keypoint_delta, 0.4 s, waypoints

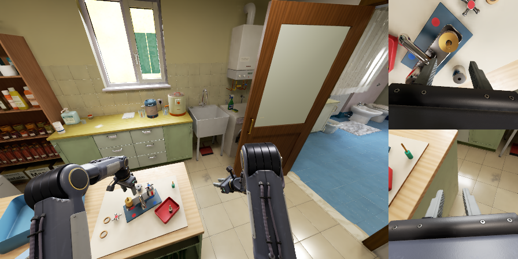R 144 682 522, -51 64 57, 75 0 67, 34. L -376 692 470, 0 100 0, -95 0 31, 59. Base. Camera 822, 0 51 86, 100 0 0

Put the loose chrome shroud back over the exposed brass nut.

L500512573510500521489500480
